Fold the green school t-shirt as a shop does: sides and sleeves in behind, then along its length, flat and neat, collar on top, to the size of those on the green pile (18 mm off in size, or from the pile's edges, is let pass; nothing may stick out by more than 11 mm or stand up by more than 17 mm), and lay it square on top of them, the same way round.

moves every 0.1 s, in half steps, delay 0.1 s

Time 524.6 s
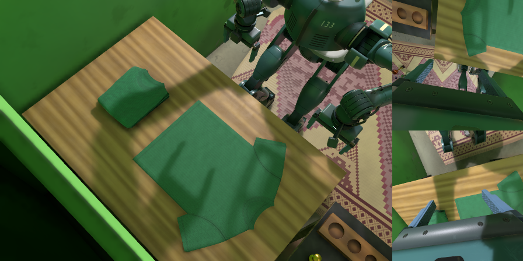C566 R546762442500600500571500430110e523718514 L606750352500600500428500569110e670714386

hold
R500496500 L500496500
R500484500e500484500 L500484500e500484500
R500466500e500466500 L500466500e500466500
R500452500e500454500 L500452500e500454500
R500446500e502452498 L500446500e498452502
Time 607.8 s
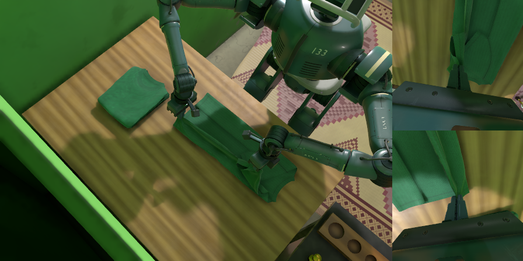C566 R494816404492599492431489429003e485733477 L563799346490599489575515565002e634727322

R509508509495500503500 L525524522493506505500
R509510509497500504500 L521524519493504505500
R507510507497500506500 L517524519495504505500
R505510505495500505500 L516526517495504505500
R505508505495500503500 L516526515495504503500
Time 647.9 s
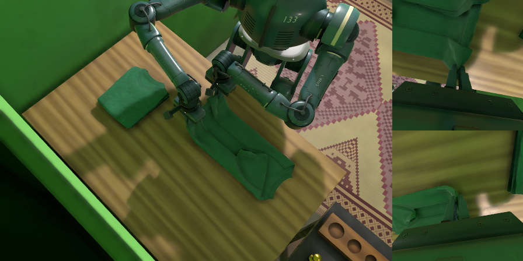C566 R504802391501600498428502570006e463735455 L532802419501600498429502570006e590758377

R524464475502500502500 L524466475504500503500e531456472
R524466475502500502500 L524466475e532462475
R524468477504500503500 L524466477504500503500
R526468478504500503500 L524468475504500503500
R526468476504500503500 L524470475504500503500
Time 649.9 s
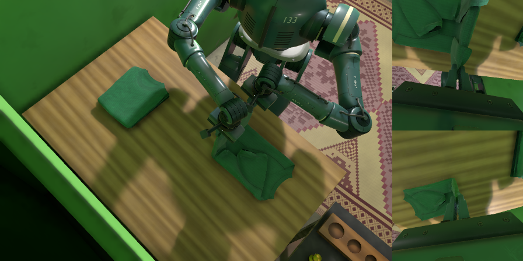C566 R529777366491599509429487569006e496723428 L556777395491599509429487569006e627745364

R509496491502500500500 L509496491
hold
hold
hold
hold
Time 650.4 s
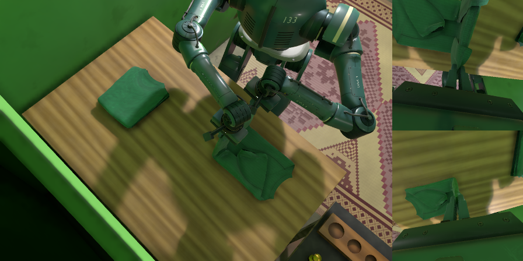C566 R530776365490599510429486569006e500723426 L558776393490599509429487569006e630745364

hold
R500500498
hold
hold
L500500500502500500500
hold
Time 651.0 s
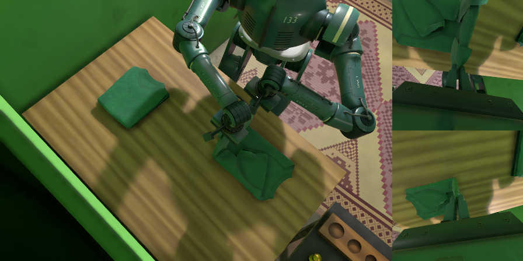C566 R530776365490599510429486569006e500723426 L558776393490599509429487569006e630745364

hold
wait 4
R498500500 B500501500
R498500502 L498500502 B501502500
R495500503 L495500503 B501503500
R495500505 L493500505 B501504500
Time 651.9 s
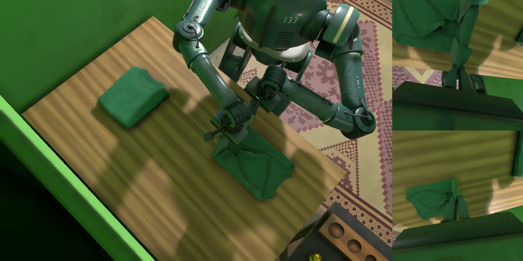C566 R530776364490599510429486569006e500723426 L558776393490599510429486569006e630745364

R493500507 L493500507 B501505500
R493500509 L493500509 B501505500
R491500509 L491500509 B502506500
R488500510 L488500510 B502507500
R488500510 L488500512 B502509500
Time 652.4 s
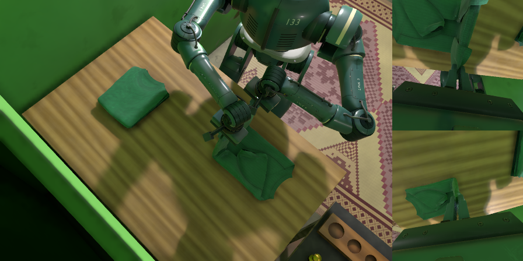C566 R530776365490599510429486569006e499723426 L558776393490599510429486569006e629745362

R486500512 L488500514 B502510500
R486498514 L486498514 B503510500
R483500516 L484500514 B503511500
R483500516 L481500515 B503512500
R483500518 L483500518 B503512499
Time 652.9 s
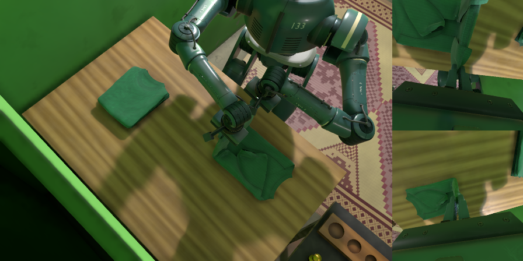C566 R530776364490599510429486569006e498722424 L558776393491599510429486569006e628745359

R483500520 L483500520 B504513500
R479500519 L481500519 B504514500
R479500519 L479500519 B504514500
R481500521 L479500521 B503515500
R476500523e475490520 L476500523 B504515500
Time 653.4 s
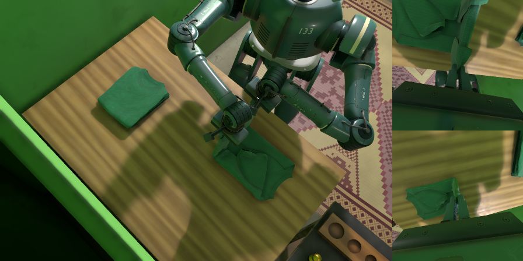C566 R530776364490599510429486569006e496722424 L558776393490599510429486569006e626744355

R477500521 L478500523 B504516500
R477498521 L479500521 B504516499
R476500523 L476500523 B504517499
R476498525 L476498525 B505517500
R476500525 L476500525 B505517500
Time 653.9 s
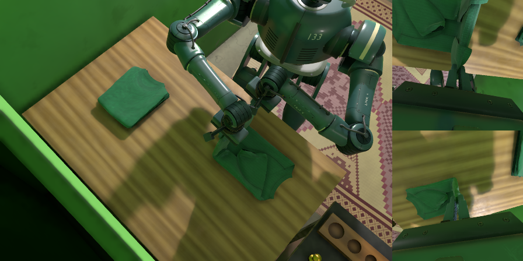C566 R531776364491599510429486569006e496720423 L558776393490599510429486569006e624744350

R476500523 L476500523 B504517500
R476500523 L476500525 B504517500
R476500525 L476500525 B504517500
R474500524 L474500524 B505517500
R474500524 L474500522 B505517500
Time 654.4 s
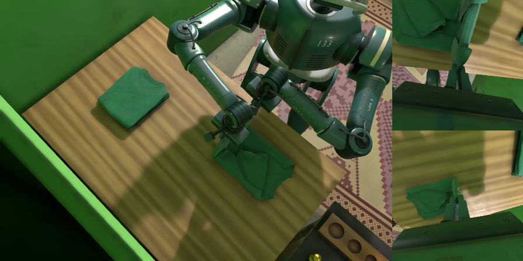C566 R531776364491599510429486569006e496720423 L559776393491599510429486569006e623743347

R476500523 L476498523 B505517500
R476500523 L478500523e474488512 B504517500
R476500523 L478500525 B504516500
R478500523 L478500523 B504516500
R478500523 L476498523 B504515499
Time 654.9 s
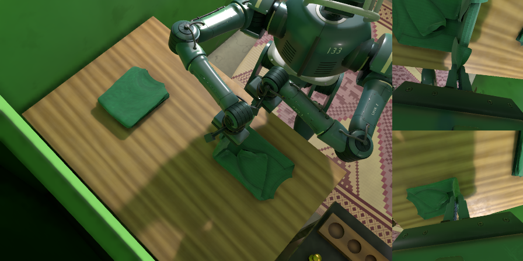C566 R531776364491599510429486569006e497721423 L559776393490599510429486569006e622741344

R479500521 L479500519 B504515499
R479498519 L479500521 B504515500
R479500519 L479500519 B504514500
R481500517 L483500518 B503513500
R481500519500500502500 L483500520 B503513500
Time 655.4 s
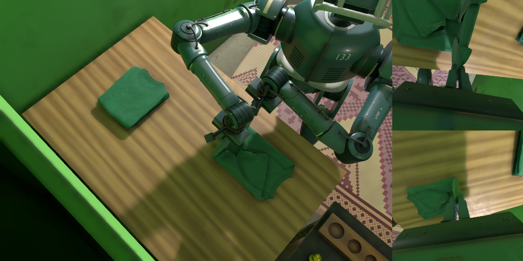C566 R531776364491599510429486569006e499721424 L559776392490599510430486570006e621740342

R483500518 L483500518 B503512500
R486500514 L483500516 B503511500
R486500514 L484500514 B503510500
R486500514 L488500514 B503510500
R488500512 L488500512 B502509500
